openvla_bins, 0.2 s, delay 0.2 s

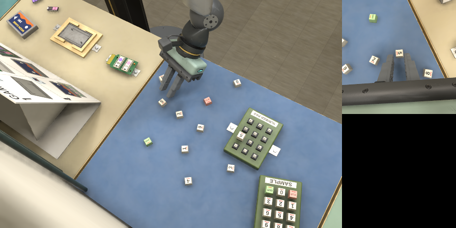R -9 -64 884, -40 71 58, -64 -66 38, 19. Base. Camera 822, -11 -41 -90

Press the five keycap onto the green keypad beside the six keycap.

123 137 134 128 128 128 69 128 128 128
